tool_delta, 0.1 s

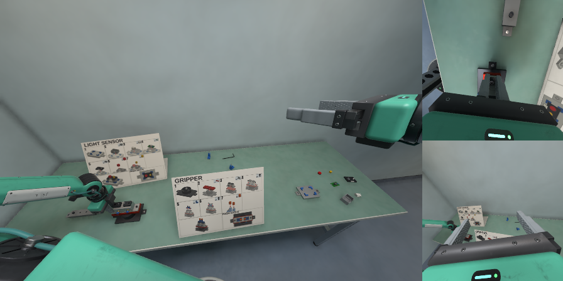R 201 131 256, -51 32 80, 86 11 51, 110. L -488 703 320, 0 100 0, -2 0 100, 14. Base. Head 15 40. Camera 1638, 0 64 77, 100 0 0

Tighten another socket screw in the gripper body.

R500499500500500500500 L500497499499500443510 B500500500
